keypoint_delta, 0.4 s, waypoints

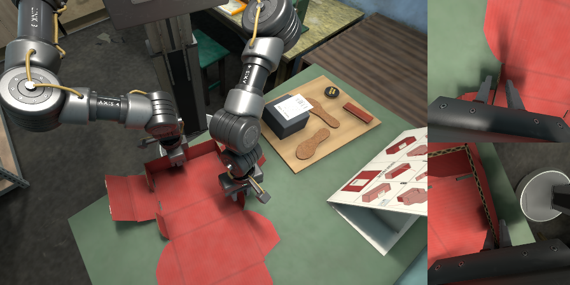R -157 704 377, 0 100 -1, -37 1 93, 5. L 44 674 245, 3 100 -7, -93 0 -37, 30. Base. Camera 727, -4 84 54, 100 5 0

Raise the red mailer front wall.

R500509498501501501497500509 L501518494502500499502500499 B500500500
